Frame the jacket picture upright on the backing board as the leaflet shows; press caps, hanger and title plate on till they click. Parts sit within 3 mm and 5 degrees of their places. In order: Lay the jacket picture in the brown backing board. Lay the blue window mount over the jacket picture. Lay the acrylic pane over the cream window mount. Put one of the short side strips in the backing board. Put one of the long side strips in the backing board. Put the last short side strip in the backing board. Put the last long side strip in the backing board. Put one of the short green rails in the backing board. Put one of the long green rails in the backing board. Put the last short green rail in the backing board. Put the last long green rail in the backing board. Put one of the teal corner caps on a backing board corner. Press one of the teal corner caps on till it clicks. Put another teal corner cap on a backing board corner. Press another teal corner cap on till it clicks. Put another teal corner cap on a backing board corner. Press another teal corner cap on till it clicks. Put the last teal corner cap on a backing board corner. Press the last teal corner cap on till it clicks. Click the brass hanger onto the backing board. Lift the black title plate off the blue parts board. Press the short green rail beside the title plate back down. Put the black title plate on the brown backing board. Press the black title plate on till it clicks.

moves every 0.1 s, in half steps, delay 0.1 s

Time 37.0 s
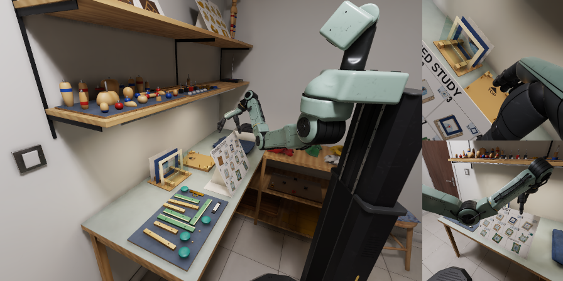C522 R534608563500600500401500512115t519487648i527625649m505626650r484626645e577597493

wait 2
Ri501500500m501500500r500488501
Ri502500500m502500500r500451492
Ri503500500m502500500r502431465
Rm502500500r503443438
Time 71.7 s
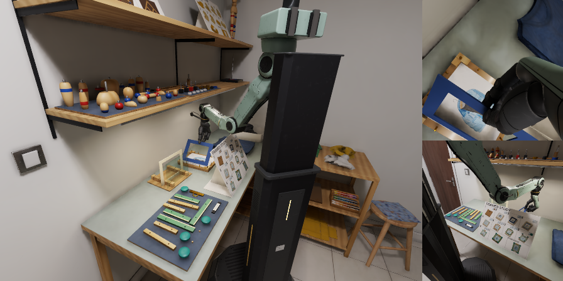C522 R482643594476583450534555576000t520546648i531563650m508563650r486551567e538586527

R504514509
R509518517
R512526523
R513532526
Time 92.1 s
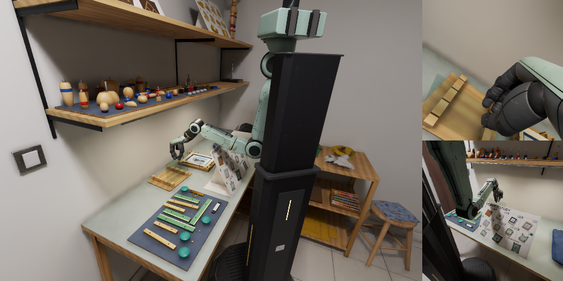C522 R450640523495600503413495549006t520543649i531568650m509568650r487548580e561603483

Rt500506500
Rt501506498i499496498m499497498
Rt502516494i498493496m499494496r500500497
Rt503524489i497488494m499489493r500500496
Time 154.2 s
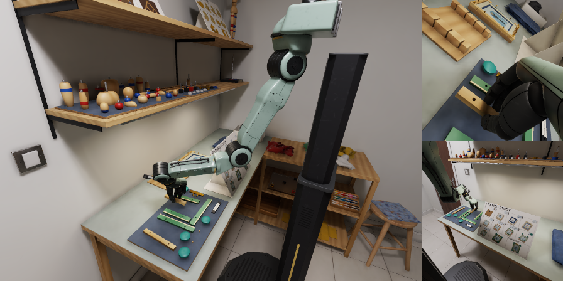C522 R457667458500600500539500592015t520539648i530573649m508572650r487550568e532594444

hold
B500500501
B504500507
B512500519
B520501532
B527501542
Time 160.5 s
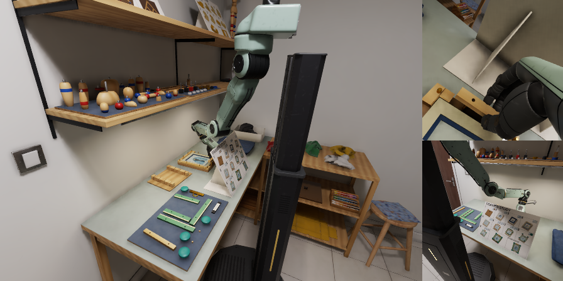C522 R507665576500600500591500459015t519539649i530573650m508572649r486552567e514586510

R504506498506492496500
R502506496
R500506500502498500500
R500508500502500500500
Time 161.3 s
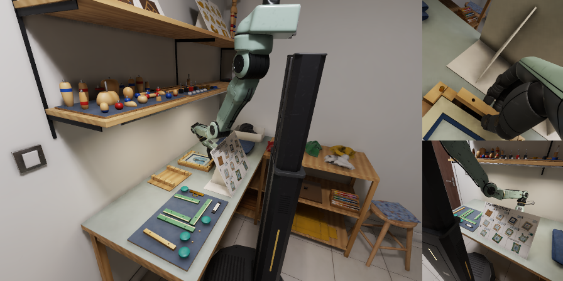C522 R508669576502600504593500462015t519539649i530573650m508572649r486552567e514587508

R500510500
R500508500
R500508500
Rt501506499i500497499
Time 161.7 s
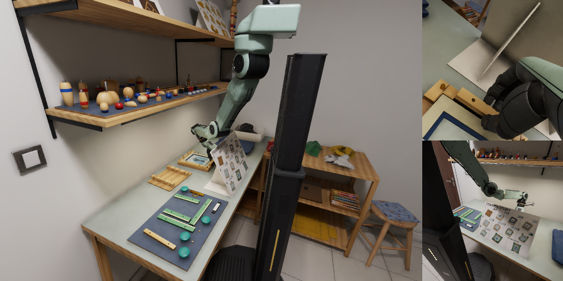C522 R508671576502600504593500462015t519539649i530573650m508572649r486552567e514586509

hold
hold
R500502500t500504499i500499500m500498500
R500504500t500500499i500501500m500500501
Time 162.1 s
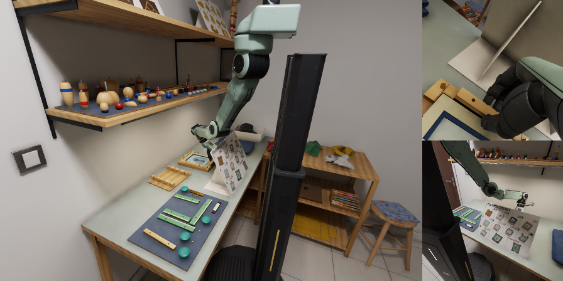C522 R508671576502600504593500462015t519538649i531573650m508572649r486552567e514586509

Rm500501500
Rt500499500i500501500
Rt500499500i500501500m500501499
Rt500499500i500502500m500501499
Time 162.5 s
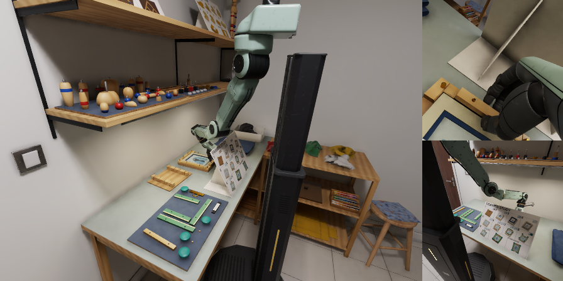C522 R508672576502600504593500462018t519537649i531574650m508573650r486552567e514586509

R500496500t500496500i500505500m500505500r500500501
R500490500t500492500i500508500m500509500r500498505
R498480500r500499506
R496472498500498500500r501499506
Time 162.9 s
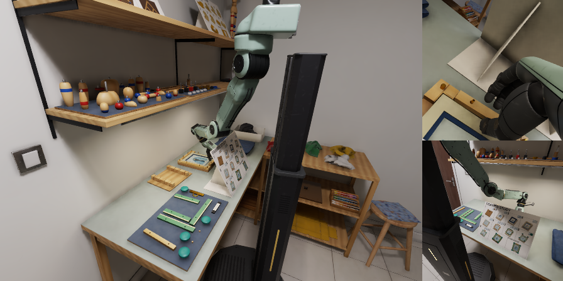C522 R508670576501600504593500462030t519531649i531581650m508580649r486551571e514586509

R484464495500492500500r501499506
R466464491498484500500r500498505
R443472484498474500500r500498504
R419484479500464500500r500499502
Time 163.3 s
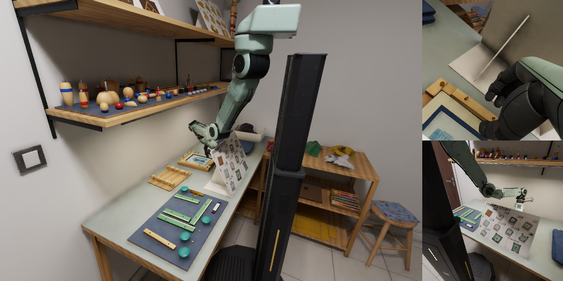C522 R502662574501600503596500471035t519529648i531583650m508583649r486549578e513588505

R403494473500454498500
R393498466500448500500
R391500460498442500500
R394502454498438500500
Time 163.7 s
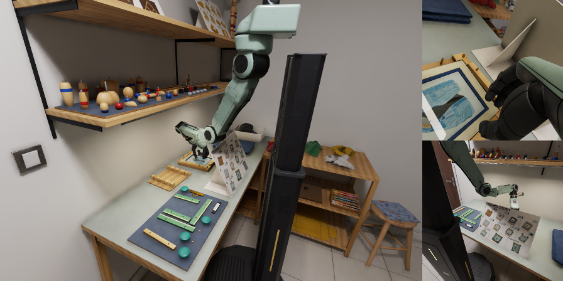C522 R480661568500600503600499507035t519529648i531583650m508583649r487548579e507590497

R396502446500434502500
R402502436500430502500
R409500427500426502500
R417500419500422502500
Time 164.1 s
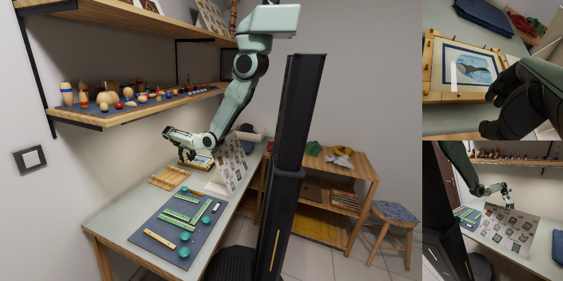C522 R458661555500600502583499556035t519529648i531583650m508583649r487548579e504593485

R429502413498422502500
R437502408498422502500
R445502404498420502500
R454502400498420502500
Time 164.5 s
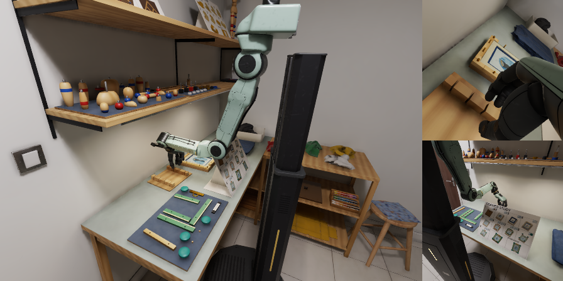C522 R442661535499600501536499593035t519529648i531583650m508583649r487548579e513599471

R460502396498420504500
R464502393498420504500
R468502393498422502500
R470502391498422502500
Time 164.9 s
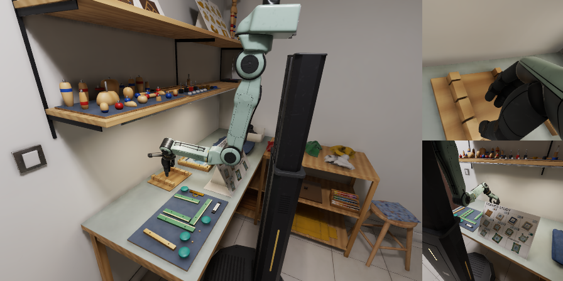C522 R433662511499600500476500597035t519529648i531583650m508583649r487548579e527602462

R474502389498420502500
R478502387498420502500
R484504387498420502500
R488504386498420502500
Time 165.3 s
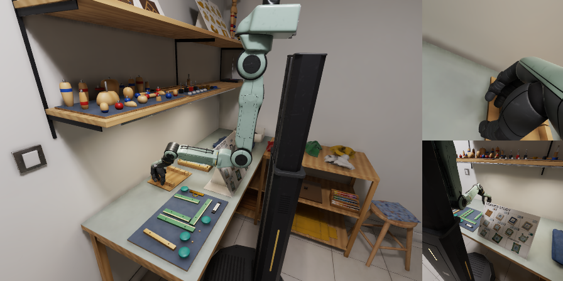C522 R428662486500600500424500565035t519529648i531583650m508583649r487548579e538603459

R496502384496422500500
R502502382496422500500
R510504382496424502500
R516502383496426502500
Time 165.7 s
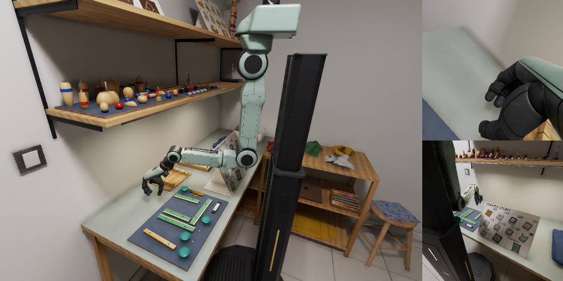C522 R428663460501600501401501511035t519529648i531583650m508583649r487548579e544603459

R524500385496428500500
R530500387496430500500
R536502391496434500500
R538502399496440500500
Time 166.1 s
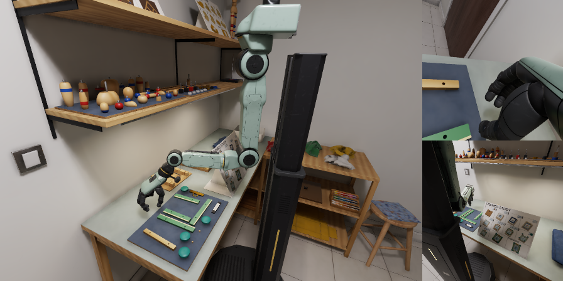C522 R434663435500600501409500458035t519529648i531583650m508583649r487548579e545603459

R535502409496446500500
R533504419496452500500
R531508429498460498500
R528512441498466498500
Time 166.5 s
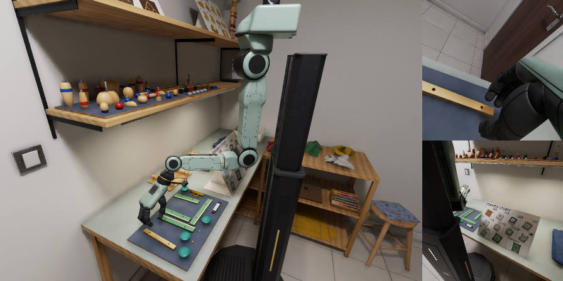C522 R442664415499600501433500426035t519529648i531583650m508583649r487548579e543603460

R522516453496474498500
R515520465496482498500
R509520480498488500500
R506520490498494500500
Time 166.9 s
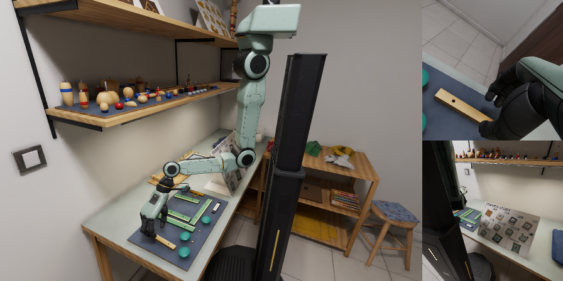C522 R446668406500600500448500415035t519529648i531583650m508583649r487548579e540603459

hold
hold
hold
R500500500
R500504500t501501500i500498500
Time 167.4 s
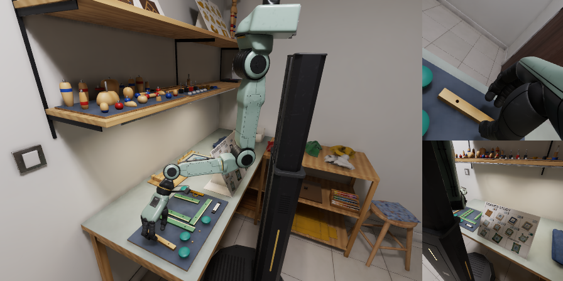C522 R447670405500600500449500414035t519529648i531583650m508583649r487548579e540603459

R500520500t501505500i500495500m500496500
R500534498502498500500
R502534498t500504500i500495500m500496500
R502526500500500500500t500503500i500495500m500496500
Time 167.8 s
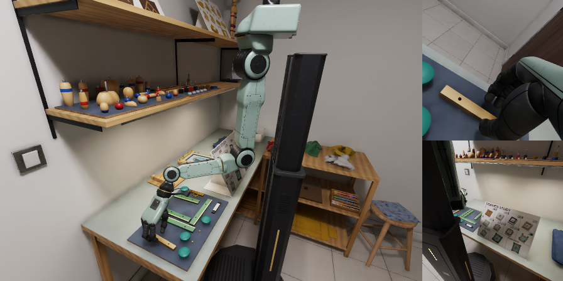C522 R447674405500600500450500414028t520532648i531579650m508580649r487548579e539603459

R500516500t500503500i500495500m500496500
R500508500t500503500i500495500m500496500
Rt499504500i500495500m500496500
Ri500495500m500496501
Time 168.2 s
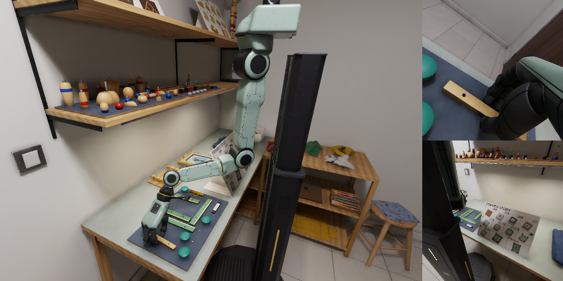C522 R447678405500600500450500414020t520535649i531573650m508575649r487548579e538603458

Rt499500500i500499500m500496501
Rt500499500m500495500
Rt500503499i499497499m500499499
Rt501508499i499495499m500498499r500500499
Rt501510498i499494499m500497498r500500496
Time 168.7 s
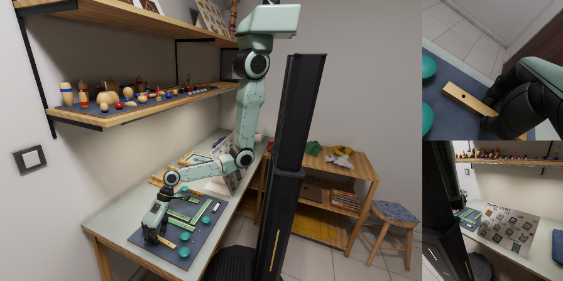C522 R447678405500600500449500414016t519536649i531571650m508571650r487548579e538603459

hold
R500502502m500496498r500500496
R500490502r500500497
R500474504t501509498r500500497
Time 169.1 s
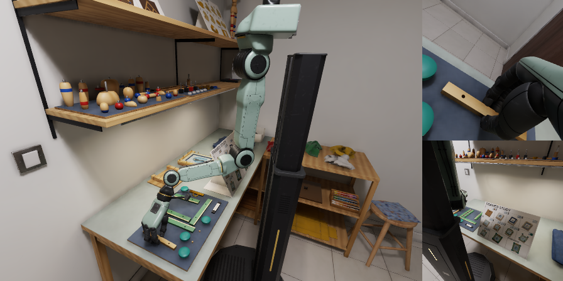C522 R447678405500600500450500414014t519537649i531570651m508571650r487548575e538603459

R498458512500504500500r500501497
R495452526500512500500
R490456550500522500500r500501497
R483464575500532498500
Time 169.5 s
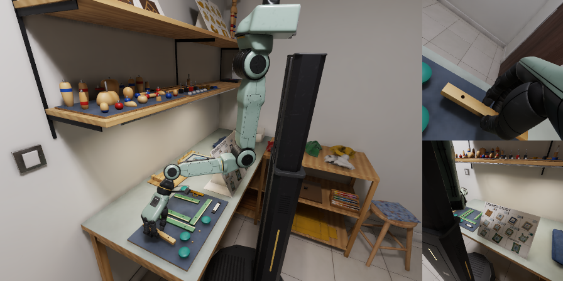C522 R446670408500600500446500416014t519537649i531570651m508571650r487549571e541603459

R479472595502540498500r500501497
R476476607502546500500
R478476615502550500500
R480474617502550498500r500502499
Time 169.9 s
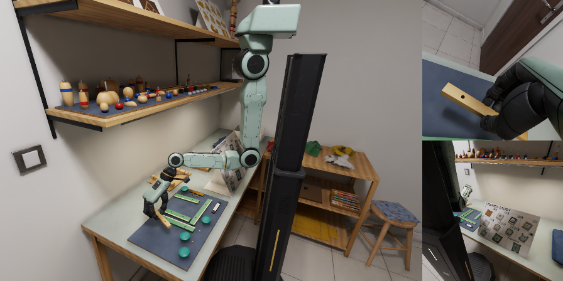C522 R442663428500600499424500435014t519537649i531570651m508571650r487550568e547603460

R480472615502552498500
R482474615504552500500
R486474618504552500500
R488472618502554500500
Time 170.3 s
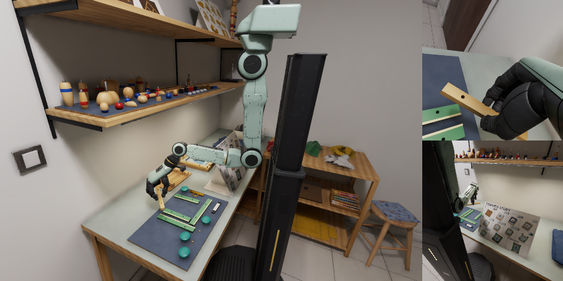C522 R437657453501600499405501469014t519537649i531570651m508571650r487552567e550603458

R492470618502554500500
R494472618504554498500
R496472618504556498500
R498472618504558500500
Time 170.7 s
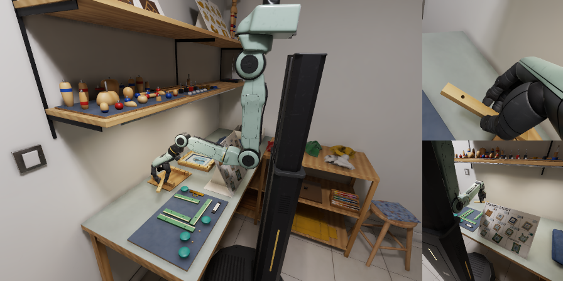C522 R435650479501600498400501509014t519537649i531570651m508571650r487552567e547603456

R500472618504558500500
R502470618504558498500
R504472618504558498500
R506472620504558498500
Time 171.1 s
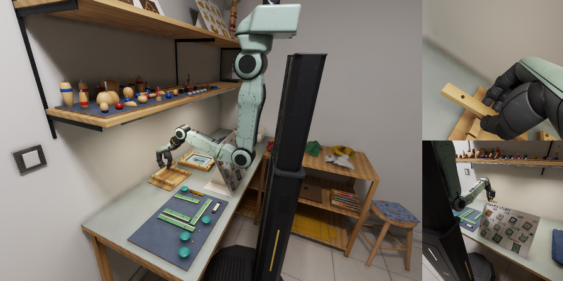C522 R435644505501600499414501551014t519537649i531570651m508571650r487552567e540603459

R510476618504558496500
R512478618502558496500
R518482619502556496500
R524486619502556496500
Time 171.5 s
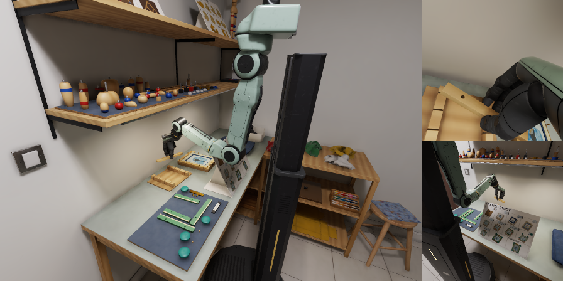C522 R437639531502600498444502583014t519537649i531570651m508571650r487552567e528602466

R532492617502554496500
R538498615502552496500
R546508612502548498500
R554516606502544498500
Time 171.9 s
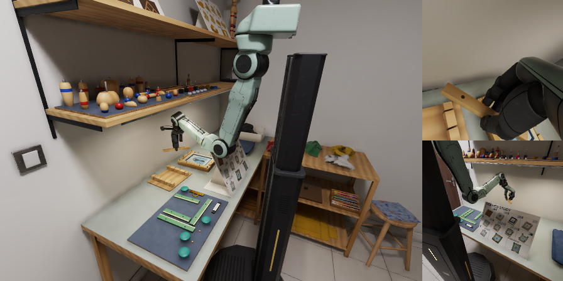C522 R444637557503600497482503598014t519537649i531570651m508571650r487552567e517599477

R562524600502538498500
R567530594502534498500
R573534591504532500500
R577538585504528500500
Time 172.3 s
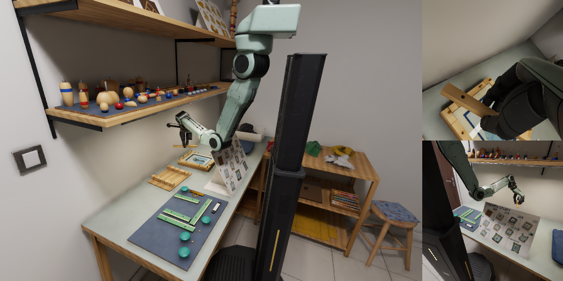C522 R457642579503600496512504599014t519537649i531570651m508571650r487552567e513595488

R577542577504522500500
R576542569504520500500
R570542561504518500500
R562542552504514500500
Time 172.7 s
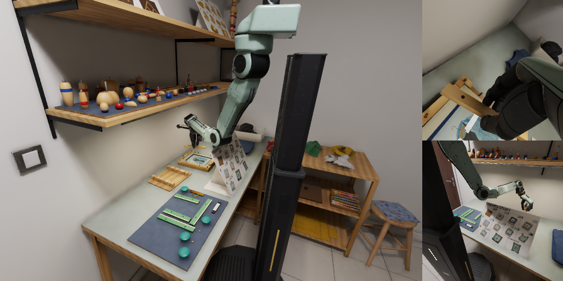C522 R474651597501600497530502595014t519537649i531570651m508571650r487552567e515593496

R552540544504510500500
R545538536504508500500
R533536525504506500500m499497499
R525534517504504500500
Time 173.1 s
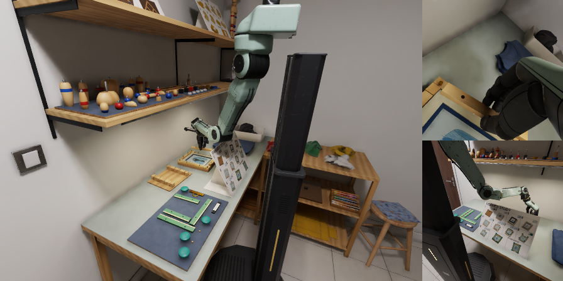C522 R486660607500600499539501592014t519537649i531570651m508571650r487552567e517591502

R514530510502504500500
R506522506
R502510502
hold
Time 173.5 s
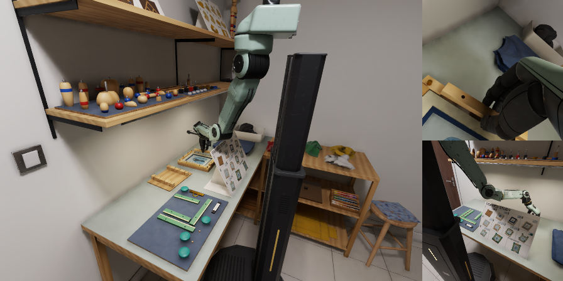C522 R489667610500600500541500591014t519537649i531570651m508571650r487552567e517589505

R500500498
hold
hold
hold
